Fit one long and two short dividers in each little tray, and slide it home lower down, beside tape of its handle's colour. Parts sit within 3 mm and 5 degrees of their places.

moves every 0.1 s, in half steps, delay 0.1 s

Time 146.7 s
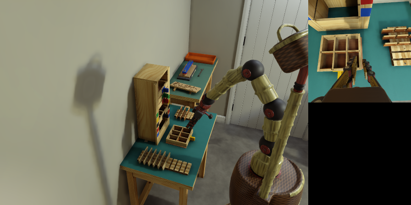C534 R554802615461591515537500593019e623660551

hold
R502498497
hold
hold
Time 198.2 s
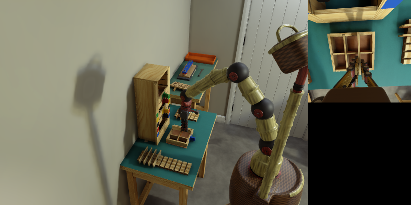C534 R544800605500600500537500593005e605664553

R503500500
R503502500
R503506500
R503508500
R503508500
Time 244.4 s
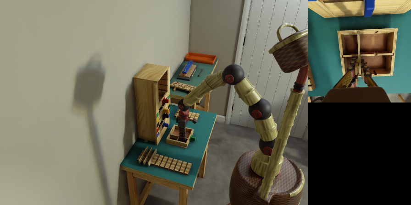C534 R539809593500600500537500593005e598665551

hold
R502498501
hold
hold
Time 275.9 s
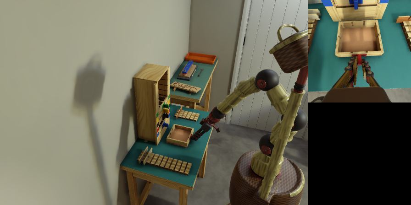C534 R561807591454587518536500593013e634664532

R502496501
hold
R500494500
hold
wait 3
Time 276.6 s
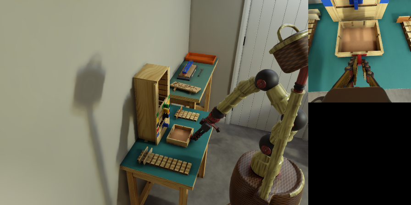C534 R560807591454587518536500593013e634664532

R503498500
R503502500
R503504500
R503504500
R503502500
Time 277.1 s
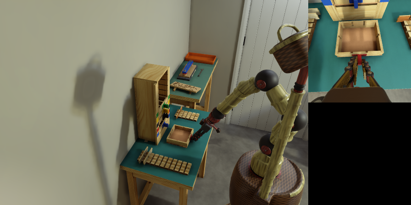C534 R560808591454587518536500593013e634665532

R503504500
R501502498
R501500498
hold
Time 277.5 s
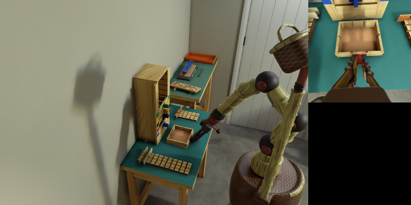C534 R561809591453586518536500593013e634666532

R502498501
hold
hold
R501498498
hold
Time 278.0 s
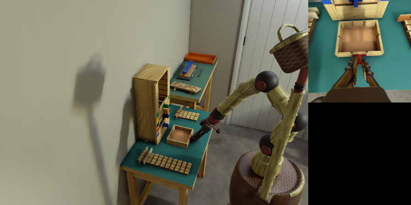C534 R560809591453587518536500593013e634666532

hold
R503498500500500500521
hold
hold
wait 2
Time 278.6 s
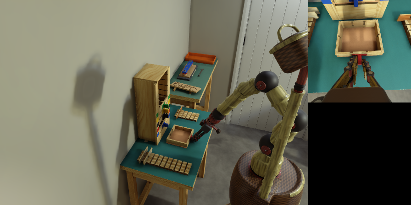C534 R561809591453587518536500593019e634666532

hold
hold
hold
R503494500
R507486498
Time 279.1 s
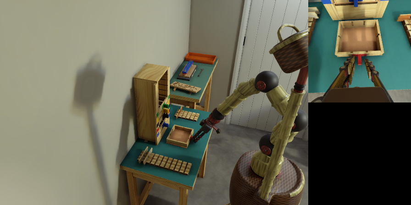C534 R560809591453587518536500593034e634666532

R514476495
R520460493
R524452495500502500484
R513464512496510499500
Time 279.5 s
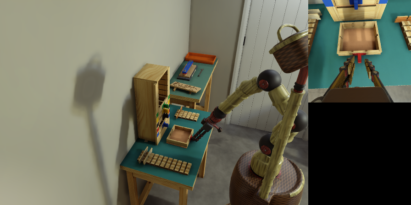C534 R563805590453587518536500593034e637662529

R501480533492520497500
R488492550489528494500
R482498559489532494500
R483500560489532494500
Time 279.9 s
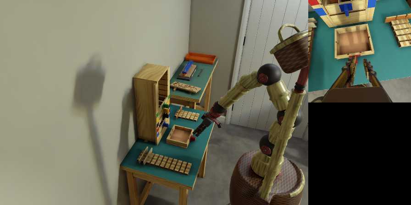C534 R563799596458588520549504587021e633656534

R483498560491532496500e458498551
R482496561491534496500
R480494560490534497500
R480498560488534496500
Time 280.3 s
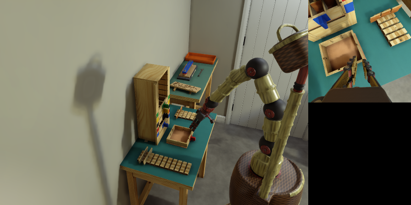C534 R559800610467592522569508572018e623654546

R480498560489534494500
R483498560491534496500
R482496559491534496500
R482496559491534496500
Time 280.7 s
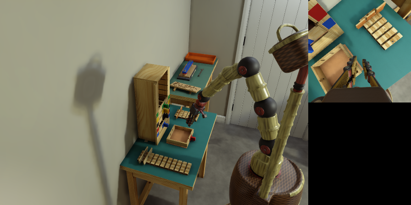C534 R555800622474595520583511555018e617657555

R482498559491534496500
R482498559489532494500
R482498559489532494500
R480498560491534496500
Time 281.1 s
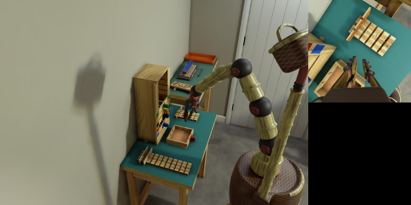C534 R550800637484597517595510528018e611664564

R482498559491534496500
R482498559491532496500
R482496559491532496500
R480498557491532496500
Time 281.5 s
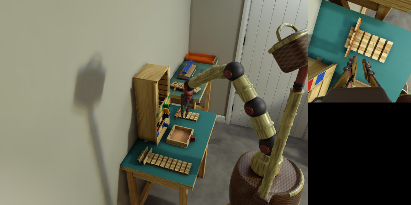C534 R546800650492599512600508502018e605673573

R480498557491532496500
R480498557490532497500
R481498556490532497500
R485498544492526497500
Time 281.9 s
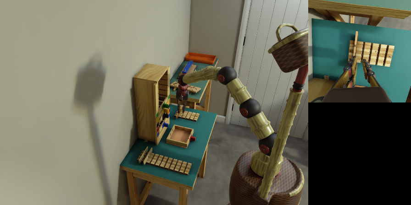C534 R541800663498600505597503477018e599686584

R490498527497516498500
R496494512498508499500
hold
hold
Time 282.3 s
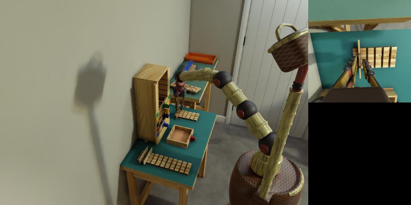C534 R539800671500600500593500464018e597696590

hold
R500498497
hold
R499498494
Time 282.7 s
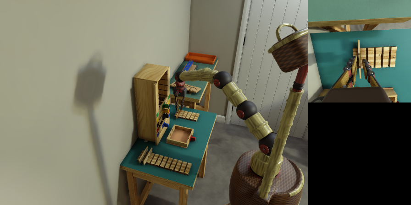C534 R539800671500600500593500464018e597696590

hold
R499496494
hold
hold
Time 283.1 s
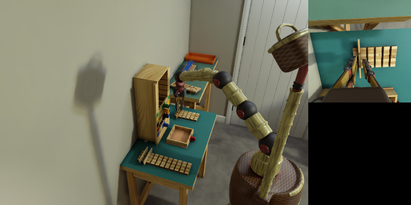C534 R539800670500600500593500464018e596695590

hold
R501504498
R502510497
R502518497
R500522497502500501481
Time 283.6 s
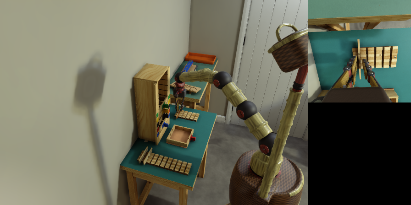C534 R539803670500600500593500464018e596696590

R500520497
R500512497
R501502498
hold
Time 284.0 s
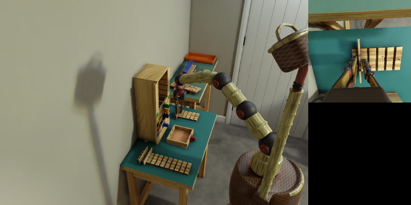C534 R539807670500600500593500464014e596698591

hold
hold
hold
hold
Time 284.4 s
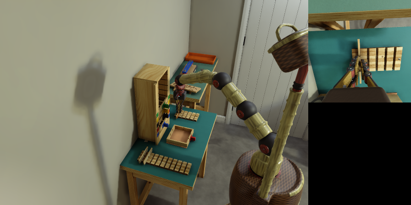C534 R539807670500600500593500464005e596698591

hold
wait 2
R502482497
R502466497
R501450496
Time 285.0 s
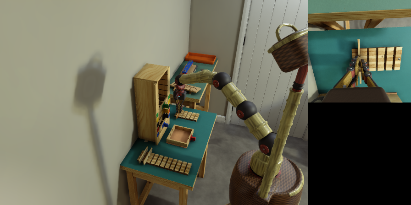C534 R539806670500600500593500464005e596697591

R501446486
R503460462
R505480439501500498500
R506494415
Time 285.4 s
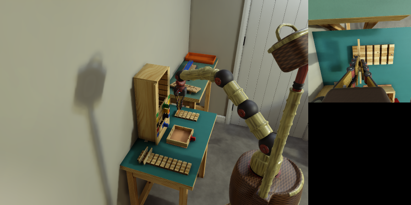C534 R539797668499600501593501464005e598690587

R506496398501500498500
R504496391501500498500
R501496391501500498500
R495500392501500498500
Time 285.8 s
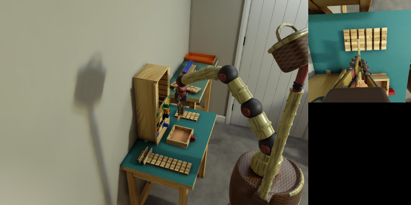C534 R540797646500600503593501464005e599677574

R490502393502500497500
R487500393
R490502393500500500500
R492500400
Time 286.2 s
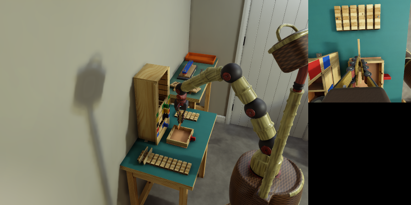C534 R538797625502600505593500464005e599668561

R494500411
R495498436
R496500462
R499498484
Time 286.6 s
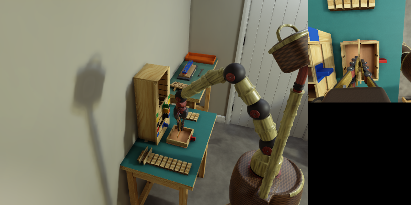C534 R536798603502600505593500464005e600663551

hold
hold
hold
hold
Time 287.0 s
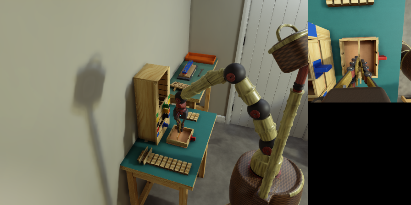C534 R535798601502600505593500464005e600663550

hold
R503498502
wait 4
R503500500500502500500
R502504501
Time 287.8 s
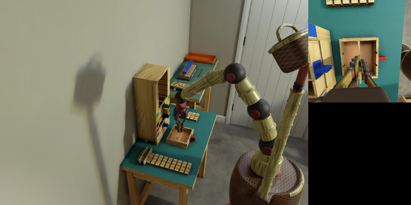C534 R535799602502600505593500464005e600663550

R502508501
R502508501
R503506500
R503506500
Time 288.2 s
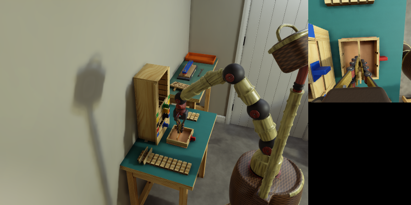C534 R535801602502600504593500463005e599664551

R503508500
R503508500
R502508501
R503508500
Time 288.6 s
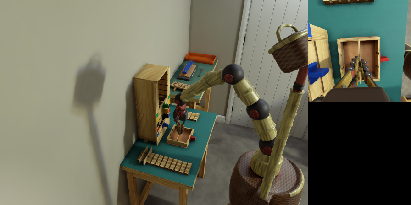C534 R535803602502600504593500463005e598665552

R502508497
R502506497
R501506498
R503508500497500500500
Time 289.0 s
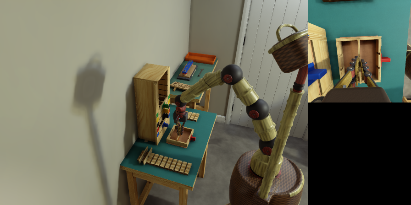C534 R535805601502600505593500463005e597666552

R502508501493500502500
R503506502492500504500
R503506502
R504506501
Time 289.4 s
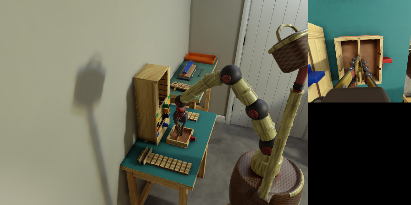C534 R535808601500600501593500463005e596667554

R503506500
hold
hold
R502498501
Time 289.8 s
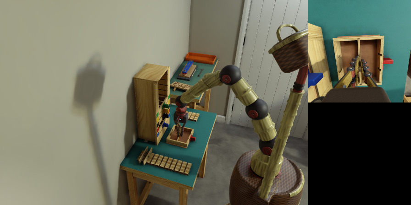C534 R535809601500600500593500463005e596668555

hold
hold
hold
R503496500
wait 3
R502496501500500500513
hold
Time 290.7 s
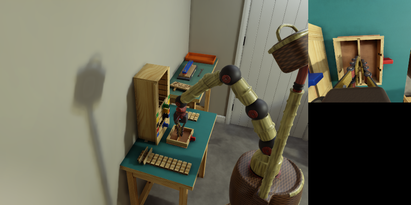C534 R535809602500600500593500463005e596668555

hold
hold
hold
R503498500
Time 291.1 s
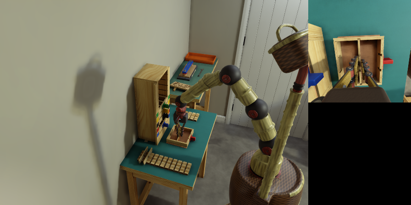C534 R535809602500600500593500463011e596668555

hold
hold
R503494500
R503484500
R501472498500498500500
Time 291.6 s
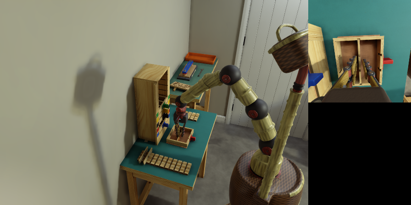C534 R535809602500600500593500463019e596668555

R498460493
R490454483
R474468461
R459488437
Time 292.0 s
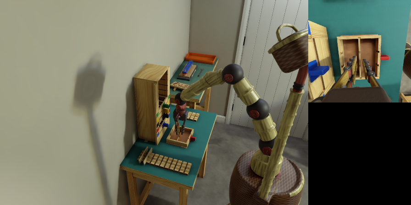C534 R535803600500600500593500464019e598665552

R448496422
R444496414
R442496410
R441498412
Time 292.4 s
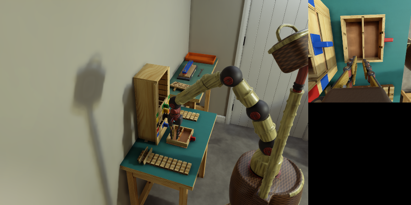C534 R523800584501600501593500464019e594665544

R437498416
R431498422
R425498427
R421496432
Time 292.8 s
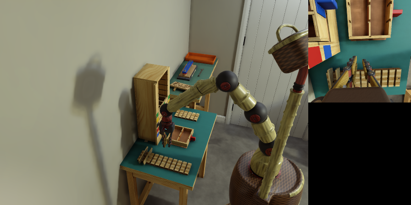C534 R509800565501600501593500464019e586667536

R416496438
R413496446
R416498453
R424498461
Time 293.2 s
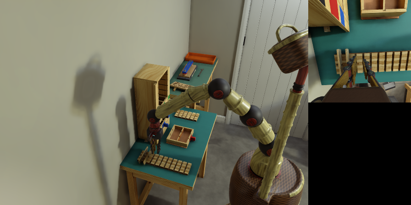C534 R490800551501600501593499464019e575675530

R446496475
R471496486
R489496494
R498496499
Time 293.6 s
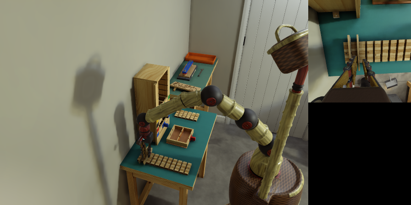C534 R477800545501600500593499464019e568682527

hold
hold
R503504500
R503512500
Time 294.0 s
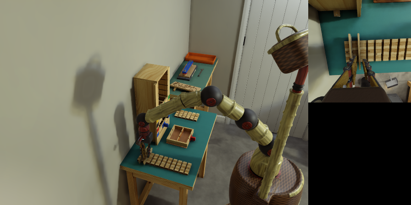C534 R476800544500600500593500464019e568682527

R504522501
R503526502500500500481
R503522502
R503514500
